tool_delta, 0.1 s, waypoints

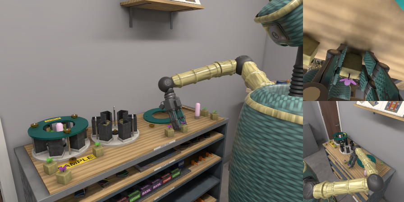R 148 440 1052, 30 88 -36, 77 0 64, 35. Base. Camera 1362, 0 28 96, 100 0 0

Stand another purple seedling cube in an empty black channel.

R487492462501500501497 B500500500
